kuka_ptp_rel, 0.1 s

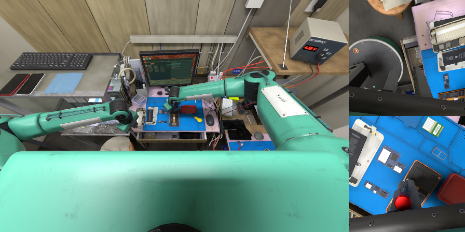R joints 73 14 -110 85 -115 55 -138, 570 28 67, 17 16 -97, 65 -76 -1, 6. L joints 51 57 -83 127 58 -82 -44, 394 238 134, 0 0 -100, 91 -42 0, 26. Torso joints 741. Base. Head 0 60. Camera 121 2 765, 50 0 -87, 0 -100 0

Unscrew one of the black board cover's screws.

R: PTP_REL {A1 -0.23, A2 -0.33, A3 0.32, A4 0.49, A5 -2.07, A6 1.43, A7 6.45}
R: GRIP(0.0)
L: PTP_REL {A1 -0.02, A2 0.04, A3 -0.01, A4 0.08, A5 -0.05, A6 0.01, A7 0.04}
